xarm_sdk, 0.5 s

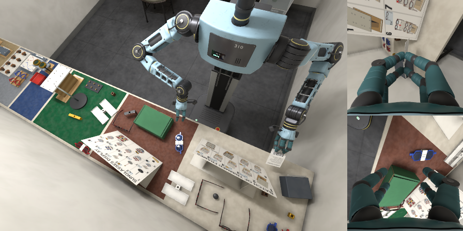R 377 -145 169, 37 0 -93, 80 50 32, 70, tips 18 -43 131, 19 43 131, -19 43 131, -19 -43 131. L 327 450 161, 74 18 -64, -63 -14 -76, 0, tips 19 5 129, 19 -6 131, -19 -8 130, -19 3 130. Base. Camera 667 80 1112, -26 -25 -93, -46 88 -11
right.set_servo_cartesian([377.3, -145.4, 168.9, 160.9, 10.8, 118.1])
right.set_gripper_position(530)
right.move_thumb(18.2, -42.7, 130.7)
right.move_index(18.6, 43.0, 130.8)
right.move_middle(-18.6, 42.8, 130.7)
right.move_ring(-18.6, -43.2, 131.1)
left.set_servo_cartesian([326.9, 450.3, 161.0, -130.2, 0.5, -77.1])
left.set_gripper_position(0)
left.move_thumb(18.7, 5.3, 129.3)
left.move_index(18.6, -5.8, 130.8)
left.move_middle(-18.6, -8.3, 129.8)
left.move_ring(-18.6, 2.9, 129.9)
base.move(0.0, 0.0, 0.0)

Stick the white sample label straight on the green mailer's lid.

right.set_servo_cartesian([377.1, -145.4, 168.9, 160.8, 10.7, 118.1])
right.set_gripper_position(531)
right.move_index(18.6, 43.4, 130.8)
right.move_ring(-18.6, -42.8, 130.8)
left.set_servo_cartesian([342.8, 311.0, 168.2, -130.2, 0.2, -89.1])
left.move_thumb(18.7, -4.0, 125.2)
left.move_index(18.6, 13.5, 120.0)
left.move_middle(-18.6, 8.5, 121.0)
left.move_ring(-18.6, -12.0, 121.5)
